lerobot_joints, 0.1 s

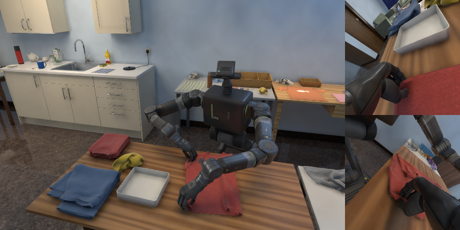R joints 73 47 -72 113 107 -63 -52, 377 -69 14, -4 14 -99, -29 94 15, 4, tips 17 43 120, 21 60 124, 4 63 124, -12 62 121, -28 65 109. L joints 85 25 -74 60 81 -54 -11, 691 112 16, 2 -1 -100, -74 67 -2, 19, tips 15 -30 124, 21 -64 125, 4 -65 125, -13 -64 122, -28 -66 109. Torso joints 182. Base. Camera 1368 534 843, -73 -54 -42, -59 81 -2
{"right_j1.pos": 73.2, "right_j2.pos": 47.0, "right_j3.pos": -72.4, "right_j4.pos": 113.1, "right_j5.pos": 106.9, "right_j6.pos": -63.5, "right_j7.pos": -51.6, "right_grip.pos": 4, "right_thumb_x.pos": 16.6, "right_thumb_y.pos": 42.7, "right_thumb_z.pos": 119.9, "right_index_x.pos": 21.2, "right_index_y.pos": 60.0, "right_index_z.pos": 123.5, "right_middle_x.pos": 4.1, "right_middle_y.pos": 63.2, "right_middle_z.pos": 123.6, "right_ring_x.pos": -12.5, "right_ring_y.pos": 62.2, "right_ring_z.pos": 121.4, "right_little_x.pos": -27.8, "right_little_y.pos": 64.6, "right_little_z.pos": 109.4, "left_j1.pos": 85.4, "left_j2.pos": 25.1, "left_j3.pos": -74.0, "left_j4.pos": 60.4, "left_j5.pos": 80.6, "left_j6.pos": -54.2, "left_j7.pos": -11.0, "left_grip.pos": 20, "left_thumb_x.pos": 14.7, "left_thumb_y.pos": -30.1, "left_thumb_z.pos": 123.8, "left_index_x.pos": 21.0, "left_index_y.pos": -64.1, "left_index_z.pos": 125.2, "left_middle_x.pos": 3.7, "left_middle_y.pos": -64.5, "left_middle_z.pos": 125.2, "left_ring_x.pos": -12.6, "left_ring_y.pos": -64.0, "left_ring_z.pos": 121.7, "left_little_x.pos": -27.6, "left_little_y.pos": -65.8, "left_little_z.pos": 109.1, "t1.pos": 181.5, "forward.pos": 0.0, "left.pos": 0.0, "turn_left.pos": 0.0}

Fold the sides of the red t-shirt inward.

{"right_j1.pos": 72.4, "right_j2.pos": 47.1, "right_j3.pos": -72.0, "right_j4.pos": 112.8, "right_j5.pos": 107.7, "right_j6.pos": -62.8, "right_j7.pos": -52.5, "right_grip.pos": 0, "right_thumb_x.pos": 16.7, "right_thumb_y.pos": 48.9, "right_thumb_z.pos": 118.2, "right_index_x.pos": 20.2, "right_index_y.pos": 54.4, "right_index_z.pos": 122.5, "right_middle_x.pos": 4.1, "right_middle_y.pos": 60.2, "right_middle_z.pos": 123.7, "right_ring_x.pos": -12.5, "right_ring_y.pos": 60.0, "right_ring_z.pos": 121.4, "right_little_x.pos": -27.8, "right_little_y.pos": 61.7, "right_little_z.pos": 109.4, "left_j1.pos": 84.7, "left_j2.pos": 26.1, "left_j3.pos": -73.8, "left_j4.pos": 61.5, "left_j5.pos": 80.7, "left_j6.pos": -53.5, "left_j7.pos": -11.0, "left_grip.pos": 15, "left_thumb_x.pos": 14.7, "left_thumb_y.pos": -32.7, "left_thumb_z.pos": 124.3, "left_index_x.pos": 21.0, "left_index_y.pos": -60.7, "left_index_z.pos": 125.2, "left_middle_x.pos": 3.7, "left_middle_y.pos": -60.7, "left_middle_z.pos": 125.2, "left_ring_x.pos": -12.6, "left_ring_y.pos": -60.6, "left_ring_z.pos": 121.7, "left_little_x.pos": -27.4, "left_little_y.pos": -62.5, "left_little_z.pos": 109.1, "t1.pos": 181.3, "forward.pos": 0.0, "left.pos": -0.1, "turn_left.pos": 0.0}
